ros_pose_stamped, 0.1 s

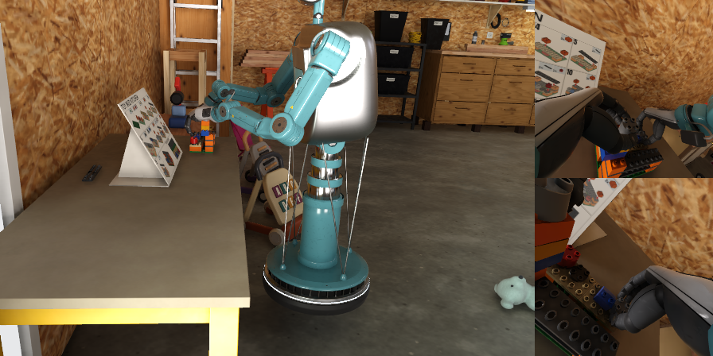R 537 -239 771, 0 -1 -100, 100 0 0, 28, tips 16 25 124, 21 67 125, 4 68 125. L 493 -106 867, -5 -91 -42, -100 6 -1, 26, tips 16 -27 124, 22 -68 125, 5 -69 124. Base. Camera 443 1774 1223, -11 -95 -31, -99 10 5
right_pose: {position: {x: 0.5372, y: -0.2390, z: 0.7711}, orientation: {x: 0.708, y: 0.706, z: -0.004, w: 0.004}}
right_gripper: {position: 0.0278}
right_thumb: {thumb_x: 0.0156, thumb_y: 0.0245, thumb_z: 0.1240}
right_index: {index_x: 0.0212, index_y: 0.0668, index_z: 0.1250}
right_middle: {middle_x: 0.0039, middle_y: 0.0678, middle_z: 0.1245}
left_pose: {position: {x: 0.4934, y: -0.1057, z: 0.8669}, orientation: {x: 0.575, y: -0.615, z: 0.371, w: 0.392}}
left_gripper: {position: 0.0261}
left_thumb: {thumb_x: 0.0162, thumb_y: -0.0272, thumb_z: 0.1237}
left_index: {index_x: 0.0220, index_y: -0.0676, index_z: 0.1251}
left_middle: {middle_x: 0.0045, middle_y: -0.0689, middle_z: 0.1245}
base: {forward: 0.0000, left: 0.0000, turn_left: 0.000}

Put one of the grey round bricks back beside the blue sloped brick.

right_pose: {position: {x: 0.5374, y: -0.2399, z: 0.7707}, orientation: {x: 0.708, y: 0.707, z: -0.004, w: 0.004}}
right_gripper: {position: 0.0334}
right_thumb: {thumb_x: 0.0151, thumb_y: 0.0205, thumb_z: 0.1240}
right_index: {index_x: 0.0212, index_y: 0.0709, index_z: 0.1250}
right_middle: {middle_x: 0.0039, middle_y: 0.0723, middle_z: 0.1245}
left_pose: {position: {x: 0.4932, y: -0.1055, z: 0.8643}, orientation: {x: 0.576, y: -0.615, z: 0.369, w: 0.392}}
left_gripper: {position: 0.0111}
left_thumb: {thumb_x: 0.0165, thumb_y: -0.0472, thumb_z: 0.1177}
left_index: {index_x: 0.0202, index_y: -0.0531, index_z: 0.1209}
left_middle: {middle_x: 0.0046, middle_y: -0.0619, middle_z: 0.1222}
base: {forward: 0.0001, left: 0.0001, turn_left: 0.000}
